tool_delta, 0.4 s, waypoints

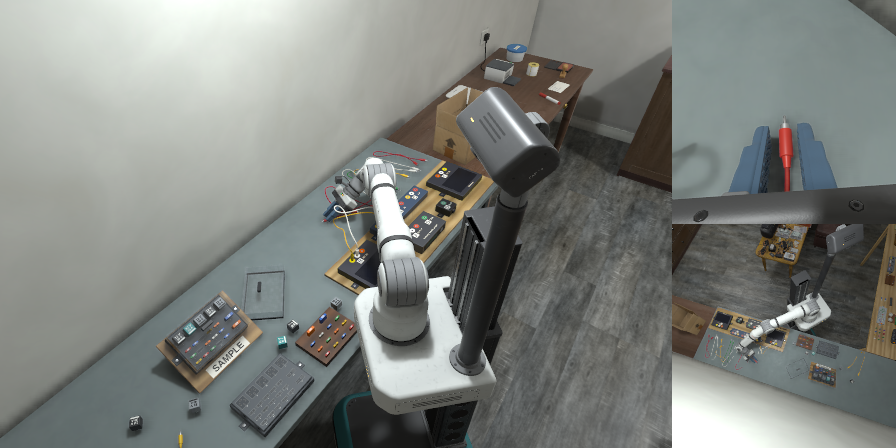R -80 1254 1399, -70 64 -31, -40 1 92, 20. Base. Camera 1279, -3 68 73, 100 4 0

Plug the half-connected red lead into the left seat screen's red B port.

R491501507500500500500 B500500500
